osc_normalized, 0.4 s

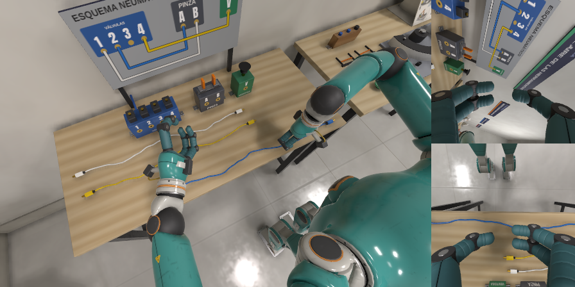R 370 37 144, 0 0 -100, 0 100 0, 25, tips 0 -22 130, 12 21 130, -12 21 130. L 506 368 352, 84 -54 -1, 22 32 92, 26, tips 0 22 129, 12 -21 130, -12 -21 130. Base. Camera 249 415 768, 36 -21 -91, -50 -87 0

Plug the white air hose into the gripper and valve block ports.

[0.000, 0.000, 0.000, 0.000, 0.000, 0.000, 0.59, 0.000, 0.000, 0.000, 0.000, 0.000, 0.000, 0.000, 0.000, 0.000, 0.124, 0.476, -0.525, -0.170, 0.525, 0.619, 0.58, 0.000, 0.000, 0.000, 0.000, 0.000, 0.000, 0.000, 0.000, 0.000, 0.000, 0.000, 0.000]
